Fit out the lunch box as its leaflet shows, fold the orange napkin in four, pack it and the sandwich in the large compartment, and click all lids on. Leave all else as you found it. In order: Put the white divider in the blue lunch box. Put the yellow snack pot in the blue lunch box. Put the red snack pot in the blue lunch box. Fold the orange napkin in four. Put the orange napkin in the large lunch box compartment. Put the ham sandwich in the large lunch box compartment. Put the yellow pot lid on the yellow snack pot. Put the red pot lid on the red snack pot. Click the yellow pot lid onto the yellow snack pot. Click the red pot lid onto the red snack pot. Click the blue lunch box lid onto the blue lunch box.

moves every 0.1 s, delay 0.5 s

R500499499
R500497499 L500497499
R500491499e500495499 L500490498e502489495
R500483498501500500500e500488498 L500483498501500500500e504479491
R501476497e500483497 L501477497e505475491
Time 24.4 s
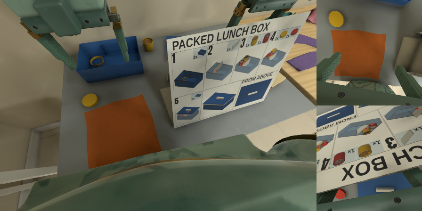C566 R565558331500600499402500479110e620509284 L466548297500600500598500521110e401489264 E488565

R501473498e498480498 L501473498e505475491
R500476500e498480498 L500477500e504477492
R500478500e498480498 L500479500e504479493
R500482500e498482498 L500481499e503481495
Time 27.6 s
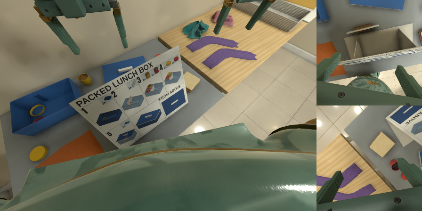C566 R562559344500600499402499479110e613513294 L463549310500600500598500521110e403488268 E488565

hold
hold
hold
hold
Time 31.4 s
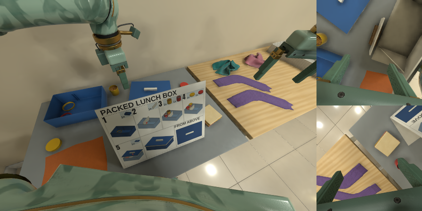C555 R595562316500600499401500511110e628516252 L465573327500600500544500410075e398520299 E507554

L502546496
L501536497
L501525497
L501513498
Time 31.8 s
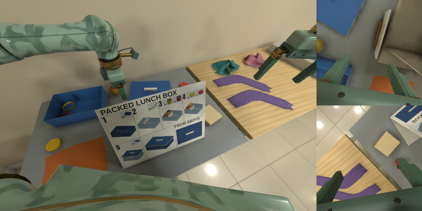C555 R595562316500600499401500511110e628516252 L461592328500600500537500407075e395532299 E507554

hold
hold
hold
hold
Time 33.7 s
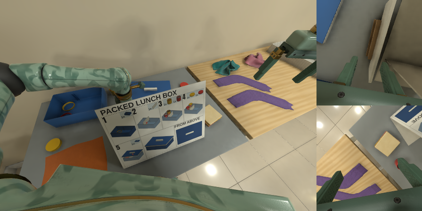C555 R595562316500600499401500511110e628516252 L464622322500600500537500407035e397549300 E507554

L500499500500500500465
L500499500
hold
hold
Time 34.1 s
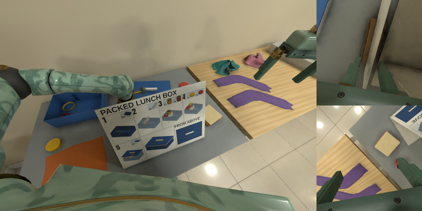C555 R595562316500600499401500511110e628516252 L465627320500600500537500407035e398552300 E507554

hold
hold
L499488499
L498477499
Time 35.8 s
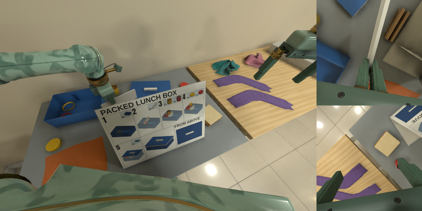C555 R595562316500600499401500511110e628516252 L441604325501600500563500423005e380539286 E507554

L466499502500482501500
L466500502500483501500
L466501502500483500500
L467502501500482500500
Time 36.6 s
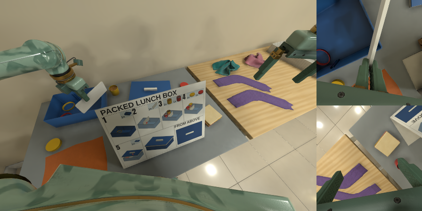C555 R595562316500600499401500511110e628516252 L409602327501600500595499468005e368539267 E507554

L467502502501482500500
L468502502500483500500
L470502502500485500500
L477501501500488501500
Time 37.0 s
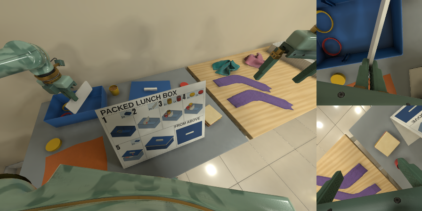C555 R595562316500600499401500511110e628516252 L396603327500600500600500491005e366540262 E507554

L484500500500491501500
L492500500
hold
hold
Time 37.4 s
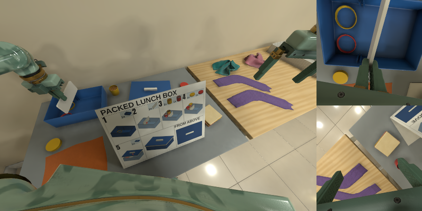C555 R595562316500600499401500511110e628516252 L382604328501600500598499518005e365540258 E507554

hold
hold
L499505498500499500500
L498512497
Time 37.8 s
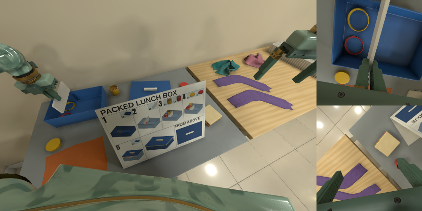C555 R595562316500600499401500511110e628516252 L376605328500600500596500528005e365540257 E507554

L499515497
L500515498
L500515500
L500516500
L500519500
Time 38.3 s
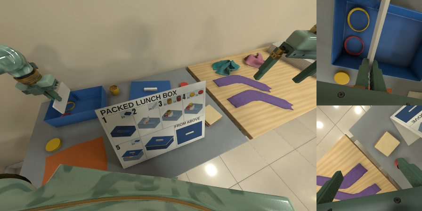C555 R595562316500600499401500511110e628516252 L375607328500600500596500529005e365540257 E507554

L500523501
L499526501
L500526499
L501523498
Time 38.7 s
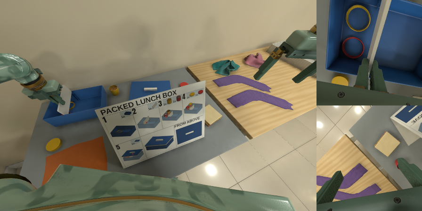C555 R595562316500600499401500511110e628516253 L375613328500600501596500529006e364541257 E507554

L500519499
L500520498e502501507
hold
hold
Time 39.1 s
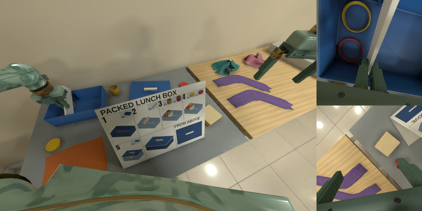C555 R595562316500600499401500511110e628516252 L375624328499600501596500529006e365543260 E507554

hold
L500499499
L500487499
L500471500
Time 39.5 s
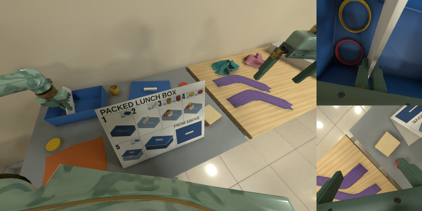C555 R595562316500600499401500511110e628516253 L375626328499600501596501529006e366543262 E507554

L500461499
L500461499
L500467500
L500474500
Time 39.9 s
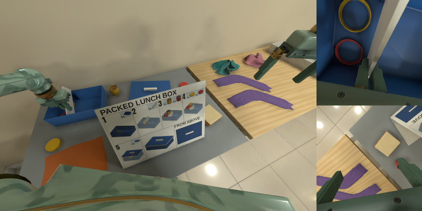C555 R595562316500600499401500511110e628516252 L375625327499600500596500529005e366543261 E507554

L500481500
L500490500
hold
hold
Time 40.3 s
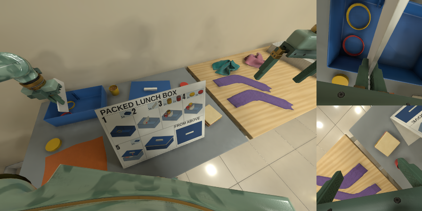C555 R595562316500600499401500511110e628516252 L375610328500600501596500529005e365541257 E507554

hold
L500499499
L500494499499500500500
L500486500498500499500
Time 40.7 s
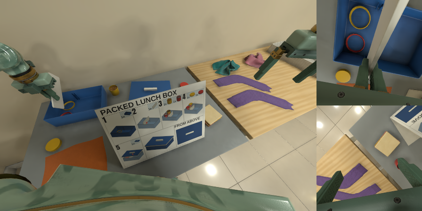C555 R595562316500600499401500511110e628516252 L375603328500600500596500529005e364540256 E507554

L500484499494500498500
L500491498487500497500
L500497497483500496500
L501499497483501495500
L501499497484501495500
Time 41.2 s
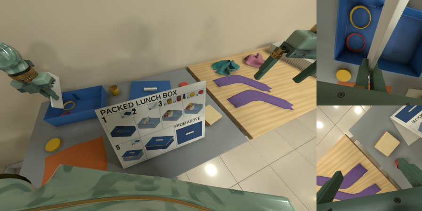C555 R595562316500600499401500511110e628516252 L375602327500600499596500529005e364540256 E507554

L500498497484500496500
L500499497485500497500
L501500498489501497500
L500503499493500498500
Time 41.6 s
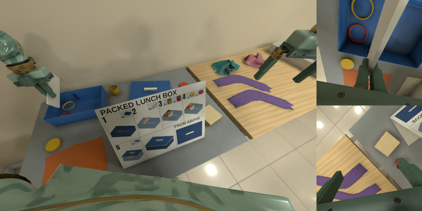C555 R595562316500600499401500511110e628516252 L376598326507597476596500529005e368539267 E507554

L499508500
L500513500
L500515500
L500514500e502501502
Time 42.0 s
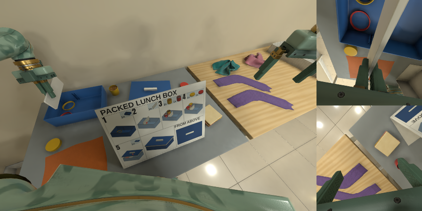C555 R595562316500600499401500511110e628516252 L376598325513589456596500528005e374538278 E507554

L500514499e501503502
L500513500e501506500
L500514500e502505502
L500514500e502505502
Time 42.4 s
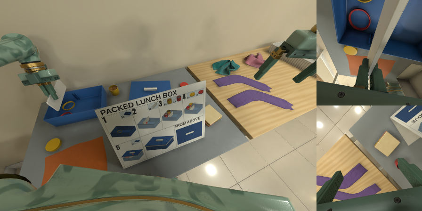C555 R595562316500600499401500511110e628516252 L376603326514587453596500529005e376541280 E507554

L500514499
L500514500
L500514500
L500516499
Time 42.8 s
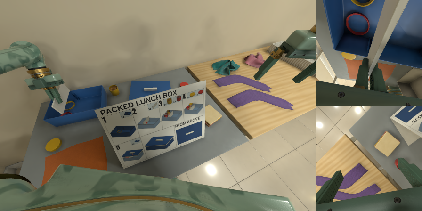C555 R595562316500600499401500511110e628516252 L376609326514588454596500529005e376542281 E507554

L500519499
L499520500
L499520500
L499520499
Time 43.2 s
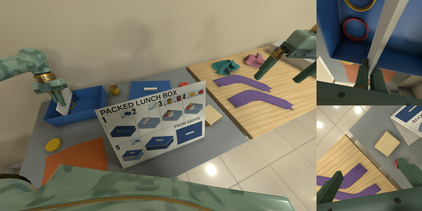C555 R595562316500600499401500511110e628516252 L376615326514588454596500528005e377545282 E507554

L499520499
L500514499
hold
L500505499
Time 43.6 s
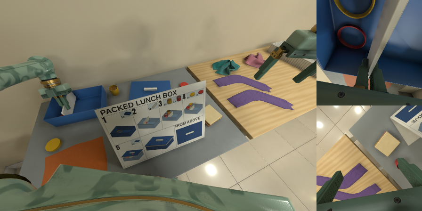C555 R595562316500600499401500511110e628516252 L376624326514588454596500528005e379549284 E507554

hold
hold
L499505499500500500525
hold
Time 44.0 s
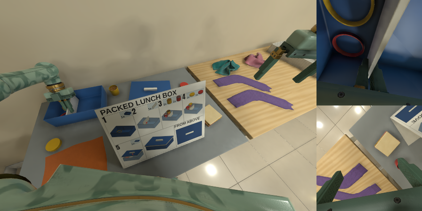C555 R595562316500600499401500511110e628516252 L375630326513588454596500528006e381553286 E507554

hold
hold
hold
hold
hold
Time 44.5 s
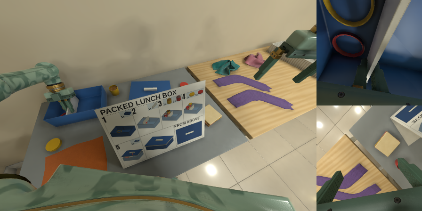C555 R595562316500600499401500511110e628516252 L375631326513588454596500528025e381553286 E507554

L500487500
L500474500501500500500
L500473500505500501500
L500479501509500502500
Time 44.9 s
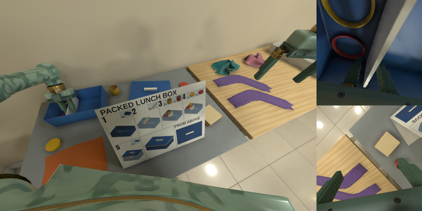C555 R595562316500600499401500511110e628516252 L376631325513588454596500528030e382553286 E507554

L499484502513500503500
L499487503515500504500
L499488504516500504500
L499489504515500504500
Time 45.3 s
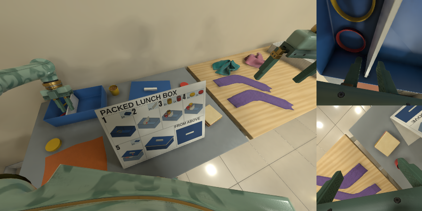C555 R595562316500600499401500511110e628516252 L376624326513589455596500528030e379550284 E507554

L500489503514500504500
L500490503513500503500
L499492502511500502500
L499494501508500502500
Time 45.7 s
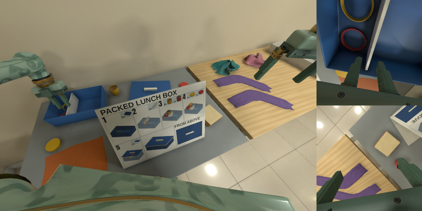C555 R595562316500600499401500511110e628516252 L375617327508596474596500528030e371544273 E507554

L500497501
hold
L500499500500500500500
L500499499
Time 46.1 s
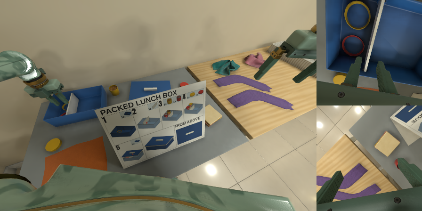C555 R595562316500600499401500511110e628516252 L375613329502600495596500528030e366542262 E507554

hold
hold
hold
L500501499
